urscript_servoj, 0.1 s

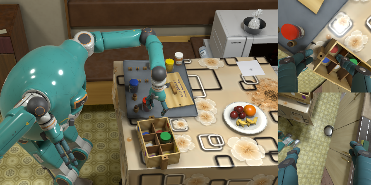R joints -18 89 92 137 113 -106 94, 286 -377 1083, 39 -1 -92, 62 -73 28, 126, tips 0 -75 146, 12 74 147, -12 74 147. L joints 100 60 -67 106 -91 91 42, 497 141 881, 3 0 -100, 89 -45 3, 60, tips 0 39 145, 12 -38 147, -12 -38 147. Torso joints 405. Base. Camera 770 -1122 2241, -20 69 -70, 95 31 3
servoj([-0.3182, 1.5512, 1.6124, 2.3930, 1.9799, -1.8538, 1.6449]) # right
rq_move(0) # right
set_thumb([0.000, -0.075, 0.146]) # right
set_index([0.012, 0.074, 0.147]) # right
set_middle([-0.012, 0.074, 0.147]) # right
servoj([1.7422, 1.0388, -1.1621, 1.8484, -1.5930, 1.5869, 0.7320]) # left
rq_move(133) # left
set_thumb([0.000, 0.039, 0.145]) # left
set_index([0.012, -0.038, 0.147]) # left
set_middle([-0.012, -0.038, 0.147]) # left
set_torso([0.405])
set_base([0.000, 0.000, 0.0000])

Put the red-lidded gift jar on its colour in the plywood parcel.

servoj([-0.3182, 1.5522, 1.6133, 2.3937, 1.9803, -1.8546, 1.6464]) # right
servoj([1.6980, 1.1527, -1.1376, 1.9619, -1.5713, 1.5740, 0.8866]) # left
rq_move(132) # left
set_thumb([0.000, 0.040, 0.146]) # left
set_middle([-0.012, -0.039, 0.147]) # left
set_base([0.000, 0.000, 0.0001])
